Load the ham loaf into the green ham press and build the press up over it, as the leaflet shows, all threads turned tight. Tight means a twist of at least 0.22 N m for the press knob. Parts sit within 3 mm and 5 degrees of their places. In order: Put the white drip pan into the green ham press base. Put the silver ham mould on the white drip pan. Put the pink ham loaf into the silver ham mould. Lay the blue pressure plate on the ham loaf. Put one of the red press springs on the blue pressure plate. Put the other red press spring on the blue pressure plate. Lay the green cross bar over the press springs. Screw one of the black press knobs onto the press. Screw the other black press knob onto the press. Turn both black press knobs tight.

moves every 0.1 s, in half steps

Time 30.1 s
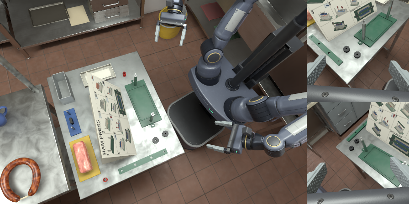C569 R535684391487556418407522530110e619637433 L583703289427562530546511588110e687639309

hold
R487504502500502500500
R468514503499506503500
R438526506500512504500
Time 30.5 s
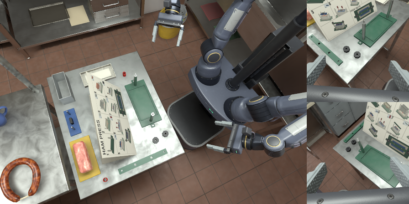C569 R530686392484556419408521533110e617637433 L583703289427562531546511588110e687639309

R410536512501520506500
R390544513500526509500
R381548513501530511500
R377548514501534511500
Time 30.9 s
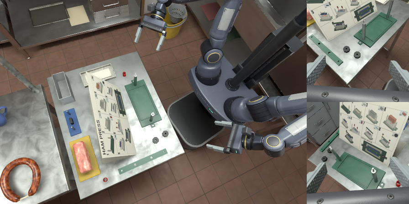C569 R506696394465555424415515550110e602636434 L583703289427562530546511588110e687639309

R372550517504536512500 L503498501
R377550517504536512500
R379548518504536512500
R376550520504536512500
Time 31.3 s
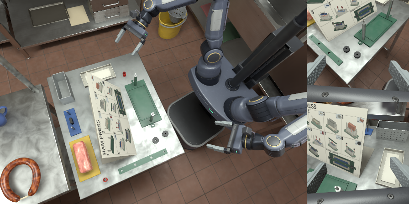C569 R479707398443553437429508570110e584638433 L583703289427562530546511588110e687639310

R377548519505534511500
R381548517504532509500
R391542514504528509500
R412534513504522507500
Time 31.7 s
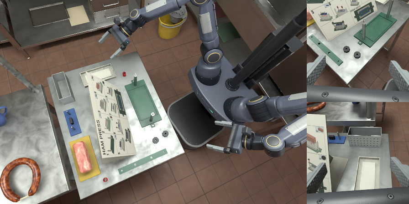C569 R455717401428551452445502584110e565644431 L583703289427562530546511588110e687639310

R437522509503516505500
R465510506
hold
hold
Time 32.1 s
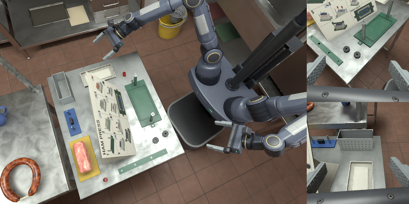C569 R448720402425550456450500586110e558648430 L583703289427562530546511588110e687639310

hold
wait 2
R504496500
hold
hold
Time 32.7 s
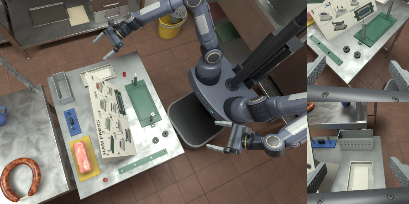C569 R448719402425550456450500586110e558648430 L583703289427562530546511588110e687639309

hold
R496512500501502497500
R487528502504502494500
R477548498507504487500
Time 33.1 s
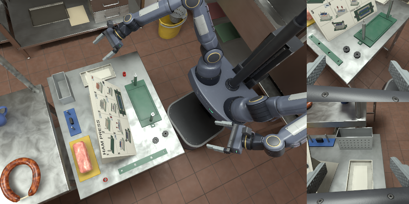C569 R447722402426552458451500587110e556649429 L583703289427562530546511588110e687639309

R470564493509506482500
R465578484513510478500
R465582479514510475500
R470576472514510475500
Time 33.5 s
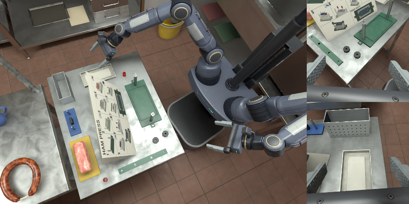C569 R439739399434567467456500590110e544656417 L583703289427562530546511588110e687639310

R481562471510508479500
R489542474506506486500
R494528483504504491500
R497514490
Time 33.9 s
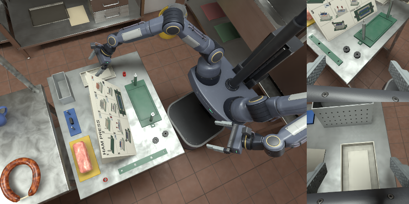C569 R436750394441576474460500591110e537663405 L583703289427562530546511588110e687639310

hold
hold
hold
R505518502504500494500
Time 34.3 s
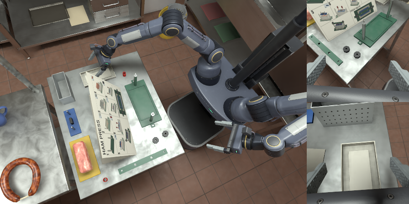C569 R436751393441577474460500592110e537664404 L583703289427562530546511588110e687639310

R509540504506500486500
R511558504509500478500
R512568505512500471500
R511570504512500474500
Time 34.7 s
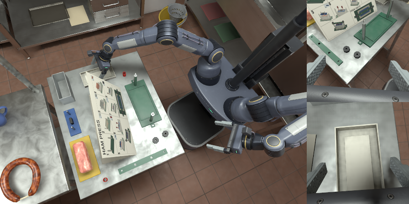C569 R438764394456588481460500591110e532672397 L583703289427562530546511588110e687639310

R509562504507502483500
R506546504504502491500
R503532501
R501514502
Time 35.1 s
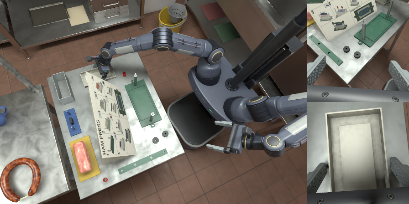C569 R438774395462591484461500592110e528680394 L583703289427562530546511588110e687639310

hold
hold
R502498499498500501485
hold
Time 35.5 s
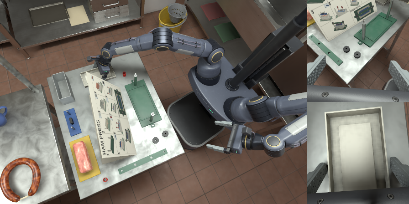C569 R438774395461591483460500592110e528680395 L583703289427562531546511588110e687639310

R503498501500500500500
hold
hold
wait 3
R502484499
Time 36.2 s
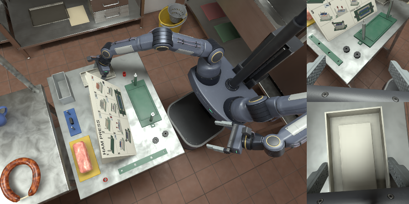C569 R438774395461591483460500592100e528680395 L583703289427562531546511588110e687639310

R503470501
R503456501
R503448501
R500450500
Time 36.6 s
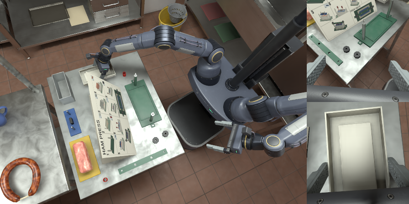C569 R438766395461591483460500592100e530676395 L583703289427562530546511588110e687639310

R500462500
R503478501
hold
hold
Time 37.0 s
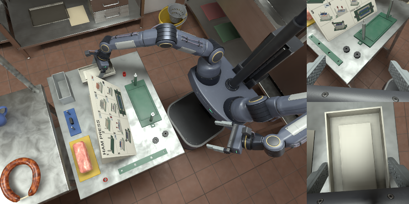C569 R438761395461591483460500592100e531674395 L583703289427562530546511588110e687639310

hold
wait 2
R502488499e500492500 L503490501e497490499
R502470499e500476500 L503472501e497474499
R500454500e500462500 L503456501e499462498
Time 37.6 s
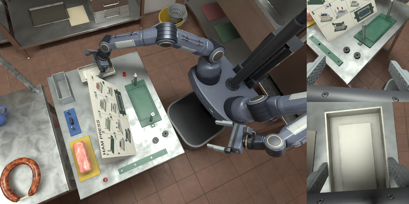C569 R438758395461591483460500592100e531671395 L582701289427562531546511588110e688636310

R503446501e502456499 L503450501e500458500
R503450501e502458499 L503452501e500458500
R503456501e500460500 L503458501e499460498
R503462501e497464499 L502462499e496458497
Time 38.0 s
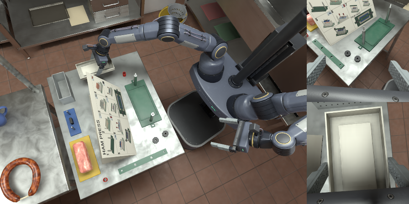C569 R438748395461591483460500592100e532662395 L583690289427562530546511588110e688628310

R503470501e496468500 L502472499e493458495
hold
hold
L503500501
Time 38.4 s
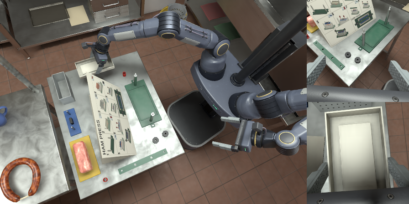C569 R438745395461591483460500592100e531658395 L582687289428562531546511588110e687622309

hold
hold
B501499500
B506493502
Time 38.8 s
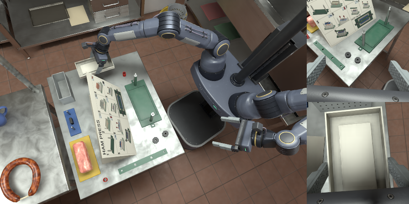C569 R438745395461591483460500592100e531658395 L582687289427562531546511588110e687623310

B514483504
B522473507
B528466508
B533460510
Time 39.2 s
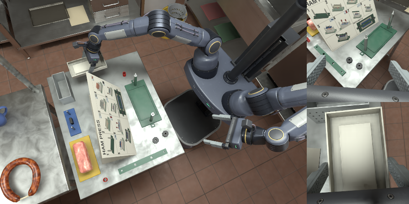C569 R425745395461591483459500591099e518658397 L571687292427562529545511589110e675623314

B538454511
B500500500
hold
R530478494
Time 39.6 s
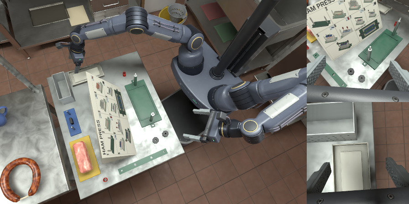C569 R410751397465592482458501591095e510656398 L556688296429564529544510589110e668623319

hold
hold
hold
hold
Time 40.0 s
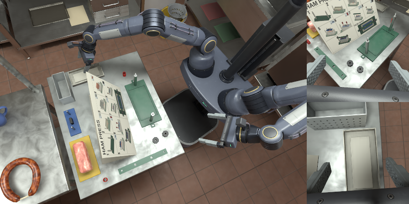C569 R420745395462591482458500591095e513658397 L567687293427562529544511589110e671623316

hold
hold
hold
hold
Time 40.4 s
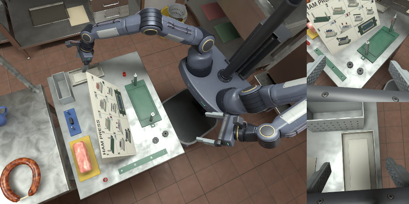C569 R419745395462591482458500591095e512658398 L566687293427562529544511589110e671623317

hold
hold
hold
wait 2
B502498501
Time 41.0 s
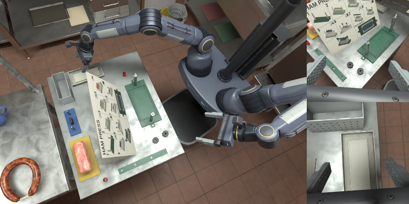C569 R419745395462591482458500591095e512658398 L566687293427562529544511589110e670623317

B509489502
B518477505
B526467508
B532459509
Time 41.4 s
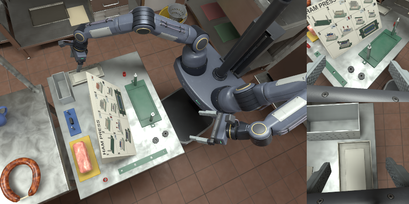C569 R409744395462591482457500590095e501658399 L557687295426562528543511590110e661623320

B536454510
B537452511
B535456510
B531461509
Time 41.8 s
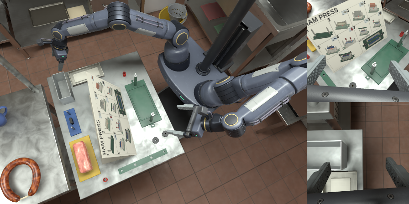C569 R383745397463591481454500589095e476658403 L535687301426562525540511591110e638623329

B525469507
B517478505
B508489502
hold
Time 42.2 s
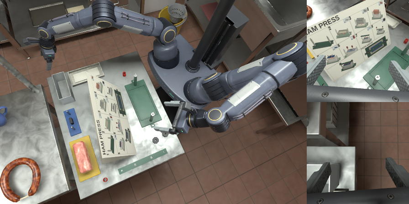C569 R371745397463591480453500588095e464657404 L524687304425562524539511592110e627623333

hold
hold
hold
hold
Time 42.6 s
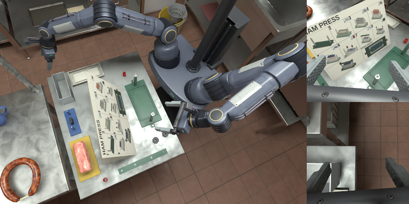C569 R372745397463591480453500588095e464658404 L525687303425562524538511592110e627623333

hold
hold
R517506498
R535514494499500503515
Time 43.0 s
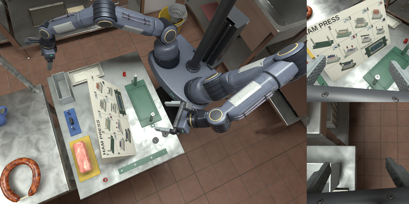C569 R373746396463591480453500588095e465657404 L524687303425562524538511592110e627623333

R558514482496502506500
R580510471496504509500
R597504465493504513500
R603500469492506515500
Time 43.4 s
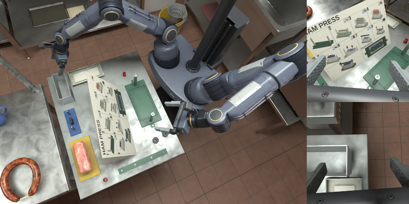C569 R388748391456587478455500589110e473645406 L525687303425562524539511592110e627623333

R598498482492506515500
R589498494494504514500
R579500505495504512500
R579502519495504512500e506496623
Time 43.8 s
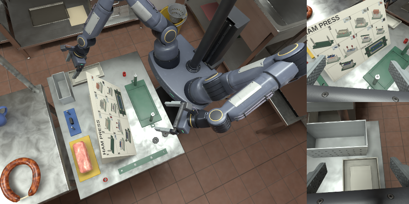C569 R408748389446581475458500591110e479637425 L525687303425562524539511592110e627623333

R570502528495502512500
R548506525
R528514520497500504500
R512510510
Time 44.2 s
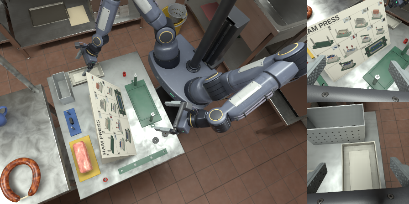C569 R418750394441577474459499591110e479638441 L525687303425562524538511592110e627622333

hold
hold
R503502501
R504518503504500494500
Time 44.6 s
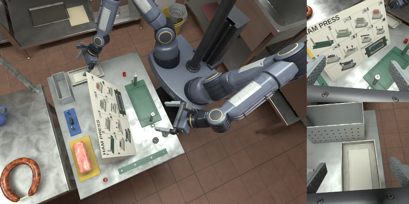C569 R418750395441577474459500591110e479639442 L525687303425562524538511592110e627622333

R505540502506500486500
R507558501509500478500
R509570504512500471500
R506568504512500474500
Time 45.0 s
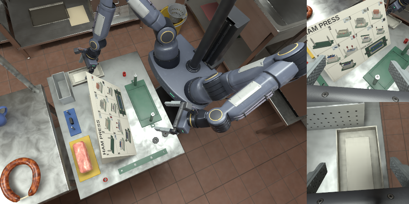C569 R420763395454586479459500591110e473642431 L524687303425562524538511592110e627622333

R504560503507500483500
R504548503504502491500
R504534503
R503516501500500500500
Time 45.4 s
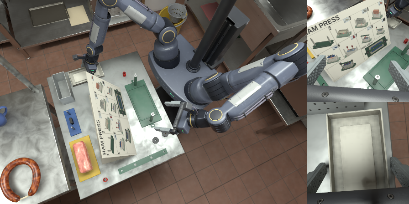C569 R420773395461591483460500592110e468648423 L524687303425562524538511592110e627622333

hold
hold
R502498499500500500485
hold
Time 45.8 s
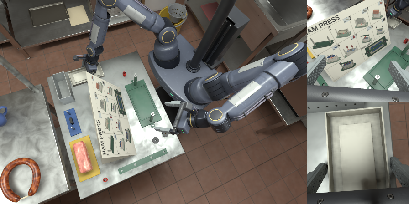C569 R420774395461591483460500591110e467649424 L525687303425562524538511592110e627622333

R503498501
hold
hold
hold
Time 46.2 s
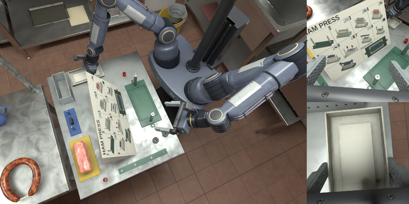C569 R420774395461591483460500591100e467649424 L525687303425562524538511592110e627622333

R501482502
R503464501
R508440507
R514422515500498500500
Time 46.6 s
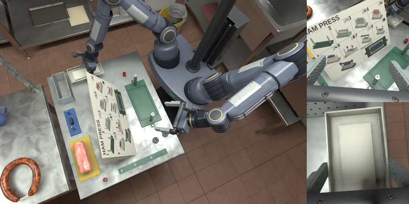C569 R421765396462591483459500591100e472643421 L524687303425562524538511592110e627622333

R534408523500488500500
R556404528500478500500
R578412526500464500500
R594426518500452500500
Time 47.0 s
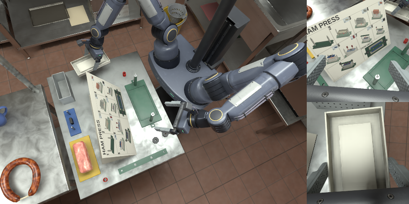C569 R434746401466591475441500581100e491627424 L525687303425562524539511592110e627622333

R604436506500444500500
R606446496500442500500
R609450486500438500500
R608456475502438499500
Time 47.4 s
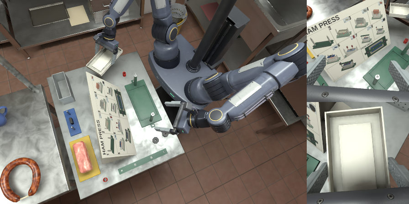C569 R457734400479590463413500549100e511620441 L525687303425562524539511592110e627622333

R610458465502436499500
R604462457500438500500
R601462447500438500500
R599466439500440500500
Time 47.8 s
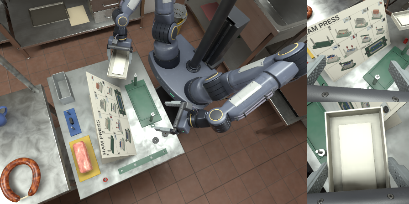C569 R478727390497591458400500506100e522622456 L525687304425562524539511592110e627622333

R596470429500440500500
R592474420500442500500
R585480410500450500500
R578490405498460501500
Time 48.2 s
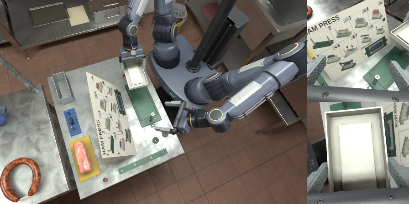C569 R497722373513591461405500467100e519622453 L525687303425562524538511592110e627622333

R571510400497476499500
R562532400
R545562415
R530588436
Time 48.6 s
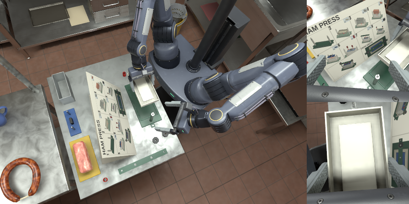C569 R509732354517591462408500461100e512619429 L525687303425562524538511592110e627622333

R515608468
R504620489
R500614500
R501604502
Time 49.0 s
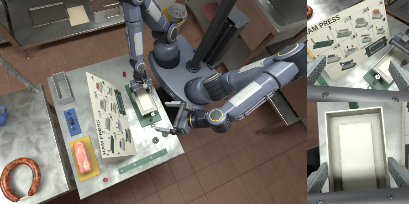C569 R510756351517591461408500461100e491630406 L525687303425562524538511592110e627622333

R501576502
R501552502
R501524502
R503508501
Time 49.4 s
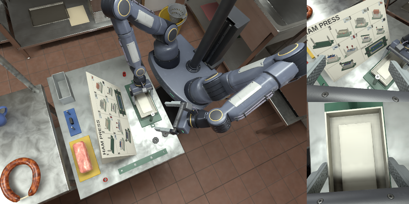C569 R510766351517591461408500461100e478642400 L525687303425562524538511592110e627622333

hold
R501498502
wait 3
R500500504
hold
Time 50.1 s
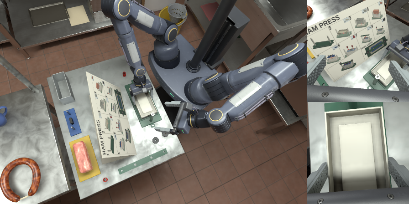C569 R510766351517591461408500461100e478643400 L525687303425562524538511592110e627622333

hold
hold
R501500502
R501506502e504502489
R500510500e500508487
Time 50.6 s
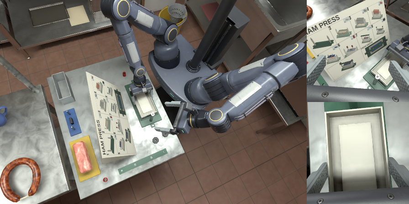C569 R510767351517591461408500461100e477643399 L525687303425562524538511592110e627622333

R500510500e494510492
R501508502e491512496
R501508502e491512496
R501508502e491512496
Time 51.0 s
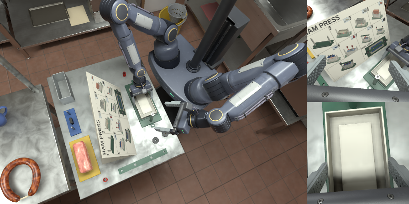C569 R510769351517591461408500461100e476646397 L525687303425562524538511592110e627622333

R501510502e491514496
R501508502e492512497
R501504502500500500500e494508501
hold
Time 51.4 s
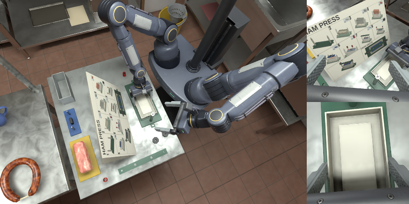C569 R510771351517590461408500461100e474648397 L525687303425562524538511592110e627622333

hold
R501500502503500501510
hold
R501500502500500500500
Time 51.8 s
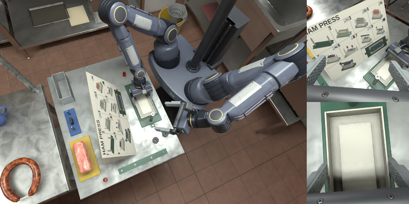C569 R510771351516591461408500461100e474648397 L525687303425562524538511592110e627622333

hold
hold
hold
R501496502
